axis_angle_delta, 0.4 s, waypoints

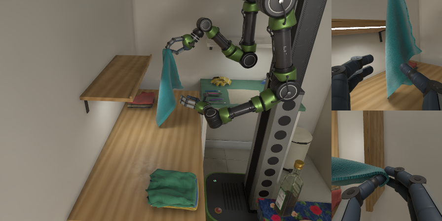R 506 -114 500, 92 33 -21, 19 7 98, 0, tips 0 -10 146, 12 4 147, -12 4 147. L 401 35 262, 80 -58 13, -54 -81 -24, 48, tips 0 33 145, 12 -32 146, -12 -32 146. Base. Camera 398 1243 891, 8 -86 -51, -100 -9 -1

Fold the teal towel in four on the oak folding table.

right position: 0.0 0.0 0.0; rotation: -0.03 0.07 -1.00 0.4; thumb: 0.0 2.5 -1.4; index: 0.0 -2.0 -1.1; middle: 0.0 -2.0 -1.2
left position: -0.4 -2.8 -1.6; rotation: -0.84 0.49 0.23 13.9; gripper: 4.8; thumb: 0.0 0.0 0.0; index: 0.0 -0.1 0.0; middle: 0.0 0.0 0.0
base: 0.0 0.1 0.0
